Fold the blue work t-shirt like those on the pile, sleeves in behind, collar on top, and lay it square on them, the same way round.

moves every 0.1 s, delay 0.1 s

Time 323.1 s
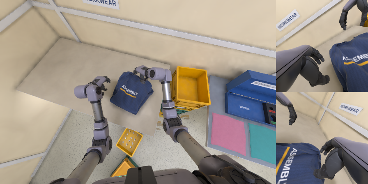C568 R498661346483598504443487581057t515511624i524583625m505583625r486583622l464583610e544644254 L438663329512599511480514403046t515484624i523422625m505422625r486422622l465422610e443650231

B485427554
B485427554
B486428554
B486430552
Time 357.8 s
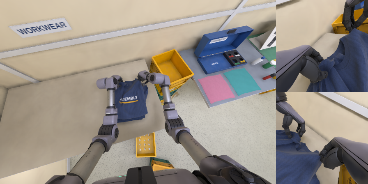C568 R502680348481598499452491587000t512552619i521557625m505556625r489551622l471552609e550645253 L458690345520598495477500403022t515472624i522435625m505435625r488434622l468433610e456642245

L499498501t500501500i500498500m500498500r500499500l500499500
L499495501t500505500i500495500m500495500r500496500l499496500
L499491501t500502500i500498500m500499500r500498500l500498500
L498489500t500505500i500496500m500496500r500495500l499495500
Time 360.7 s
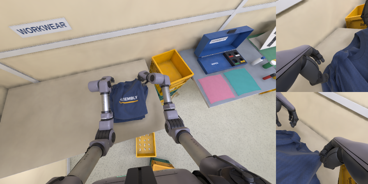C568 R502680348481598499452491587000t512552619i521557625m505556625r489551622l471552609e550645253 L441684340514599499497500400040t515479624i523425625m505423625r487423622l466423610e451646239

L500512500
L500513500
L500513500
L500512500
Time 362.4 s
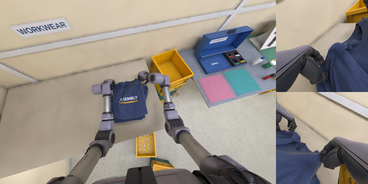C568 R502680348481598499452491587000t512552619i521557625m505556625r489551622l471552609e550645253 L441695340514599500498500400032t515475624i523430625m505426625r487428622l467428609e451647238

Lt501488497i500506499m500503499r500505500
L500501499t500501500i500499500m500501499r500501500l500501500
Lt500494499i500503500m500504500r500502500l500502500
Lt502481494i499510497m500507498r500503500l501503500
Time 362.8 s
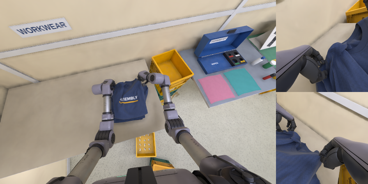C568 R502680348481598499452491587000t512552619i521557625m505556625r489551622l471552609e550645253 L441695340514599500498500400025t515471623i522432625m505430625r487432622l467431609e451647237

Lt504466485i498519494m500511497
Lt503472487i499516495m500510497r500504500l501504500
Lt501490496i499508498m500506499r500504500l501504500
Lt500499501i500506499m500502501r500505500l501505500
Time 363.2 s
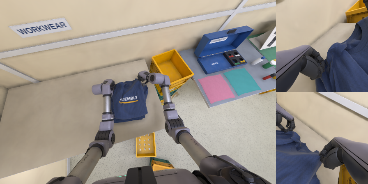C568 R502680348481598499452491587000t512552619i521557625m505556625r489551622l471552609e550645253 L441695340514599500498500400000t517449616i521442622m505441622r488436622l468436609e451647237

Lt500502502i500504499r500505500l501504500
L500500499t499505503i500503500m500500501r500505500l501504500
Lm500500501l501503500
Lt500503502
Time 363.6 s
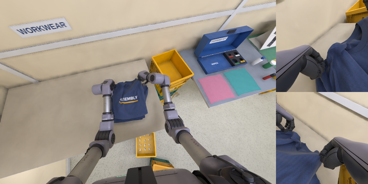C568 R502680348481598499452491587000t512552619i521557625m505556625r489551622l471552609e550645253 L441695339514599500498500400000t516452619i521443624m505442623r488442622l469441609e451647237

Lt501498500i500504499m500502500r500501500l500502500
L501500500t502488495i499510497m500505499r500501500
L501500499t503480489i499514494m500507497r500502500
Lt504475484i498518491m500508496r500502500l500502500
Lt504478487i499518492m500507497r500502500
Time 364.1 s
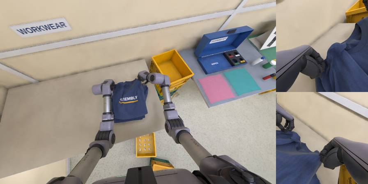C568 R502680348481598499452491587000t512552619i521557625m505556625r489551622l471552609e550645253 L441695339514599500498500400000t515449618i521444624m505445623r488444622l470443609e451647237

Lt505479487
Lt505477486i498520491m500508497r500502500l500502500
Lt505477484i498521490m500509496
Lt506476484i498522490r500502500
Lm500509496l500501500
Lt500513506i500498501m500497502r500502500l500502500
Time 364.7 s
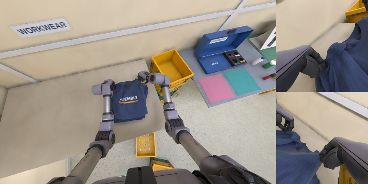C568 R502680348481598499452491587000t512552619i521557625m505556625r489551622l471552609e550645253 L441695339514599500498500400000t515447618i521445625m505446623r489448622l471446609e451647237

Lt500510506i500502501m500501502r500505500l501505500
Lt500508506i500504501m500502502
Lt500503503i499506500m500504501
Lt500497501i499508499m500505500
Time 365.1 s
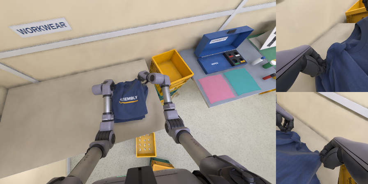C568 R502680348481598499452491587000t512552619i521557625m505556625r489551622l471552609e550645253 L441695339514599500498500400000t515456624i521445627m505447626r489452622l471451610e451647237

Li499508498m500506500
Lt502484494i499512496m500506497
Lt505465483i498521491m500511494
Lt508452470i498529485m500514491
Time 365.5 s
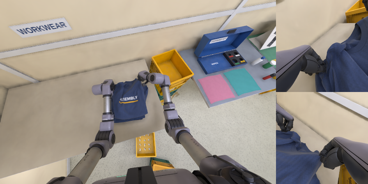C568 R502680348481598499452491587000t512552619i521557625m505556625r489551622l471552609e550645253 L441695339514599500498500400000t514454625i521448626m505450626r489453622l472451609e451647237

hold
Lt509456472
hold
hold
L500495501500499500500t509460475i498526486m500515491
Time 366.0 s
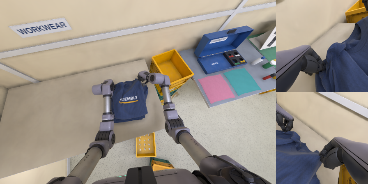C568 R502680348481598499452491587000t512552619i521557625m505556625r489551622l471552609e550645253 L441695339514599500498500400000t512451624i521449626m505448627r489453622l472451609e451647237

L499490501500498499500t506473486i498518492m500511494r500499500l500499500
L499489501t504496497i500502499m500503497r500495500l499496500
L499490501500499499500t502504500i500502499m500503498r500497500l499497500
L500491501500498499500t502507500i500499499m500499499r500495500l499495500
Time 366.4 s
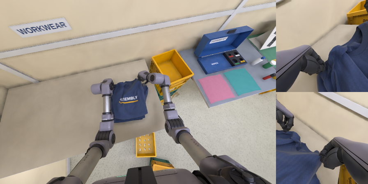C568 R502680348481598499452491587000t512552619i521557625m505556625r489551622l471552609e550645253 L441692340515599500500500400000t514454624i521447626m505448626r489450622l471449609e451647237

L500492500t501503501i500502499m500500499r500499500l500498500
L501495498t501504500i500498499m500496500r500496500l499496500
L501496497i500499500m500498500r500498500l500498500
L500496496t500505500i500496500m500495500r500495500l499495500
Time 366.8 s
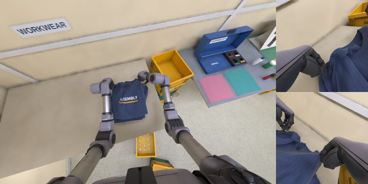C568 R502680348481598499452491587000t512552619i521557625m505556625r489551622l471552609e550645253 L441689339516599500501500400000t515459624i521446625m505447625r489447622l470445609e451647237

L500496495t500502500i500499500m500499500r500498500l500499500
L500496493t500504500i500496500m500496500r500496500l499496500
L500496492t500501500i500498500m500498500r500498500l500499500
L500497492t500505500i500495500m500495500r500495500l499496500
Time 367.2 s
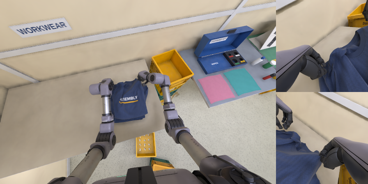C568 R502680348481598499452491587000t512552619i521557625m505556625r489551622l471552609e550645253 L441687337516599500501500400005t515463624i521443625m505443625r488443622l470441609e452647235

L500498493t500502500i500499500m500499500r500499500l500499500
L500498495t500504500i500496500m500496500r500496500l499496500
L500500496t500506500i501494500m500494500r499494500l499493500
L501503497t500510500i501490500m500490500r499491500l498492500
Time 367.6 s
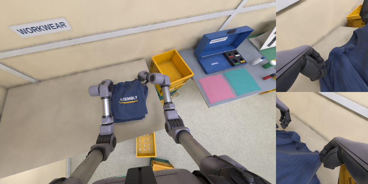C568 R502680348481598499452491587000t512552619i521557625m505556625r489551622l471552609e550645253 L441686334516599500501500400013t515467624i522439625m505439625r488439622l469438609e452648232

L501505498t500511500i501489500m500489500r499490500l498491500
L500508499t500511500i501489500m500489500r499489500l498490500
L500510499
L500511499
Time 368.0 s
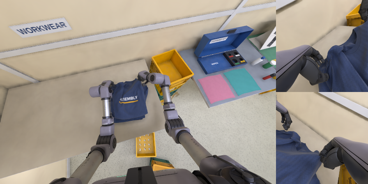C568 R502680348481598499452491587000t512552619i521557625m505556625r489551622l471552609e550645253 L441689333516599500501500400039t515480624i523426625m505426625r487426622l466426609e452649231

L500510500r500499500
L500509501
L500510500
L500511500
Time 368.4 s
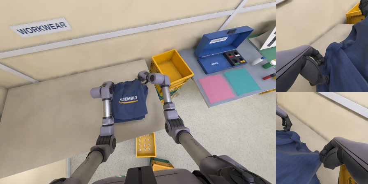C568 R502680348481598499452491587000t512552619i521557625m505556625r489551622l471552609e550645252 L441694333516599500501500400044t515482624i523424625m505424625r487423622l466424609e452649231

L500511500
L500507500
hold
hold
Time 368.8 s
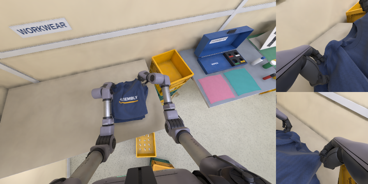C568 R502680348481598499452491587000t512552619i521557625m505556625r489551622l471552609e550645252 L441696333516599500501500400044t515483624i523424625m505424625r487423622l466424609e452649231

hold
Lm500499501
Lt500498500i500501500m500500501r500502500l500501500
L500503500t500494500i500503500r500504500l501504500
L500503501t501480496i499510498m500504499r501506500l501505500
L500503502t503465490i499517496m500508498l501504500
L500503503t505456481i498522493m500513496r500504500l501504500
L499502503t503470486i499517495m500512497r500505500l501505500
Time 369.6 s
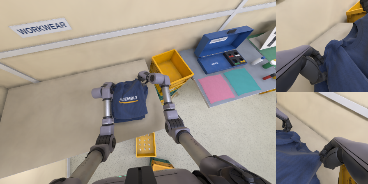C568 R502680348481598499452491587000t512552619i521557625m505556625r489551622l471552609e550645253 L441696334516599500501500400020t516466621i522434623m505428624r487429622l467428609e452649232

L499501502t501489496i499510498m500509499r501506500l501506500
L499500502t501497500i499508498m500504500r501506500l501506500
L499500502t500500501i499507498m500503500r500505500l501505500
L499500502t500504502i500505499m500501500r500502500l500502500
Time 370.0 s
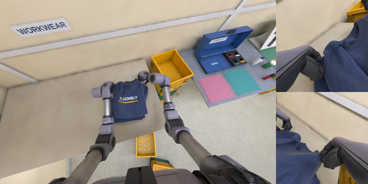C568 R502680348481598499452491587000t512552619i521557625m505556625r489551622l471552609e550645253 L441696335516599500501500400000t517452617i522439623m505437623r488435622l468435609e451649233

L500500503t498517507i500494502m500497502r500499500l500498500
L500500503t498518506i500496502m500498502
L500500503t499512505i500496502m500497503r500501500l500500499
Lt500504501i500499500m500498501l500502500
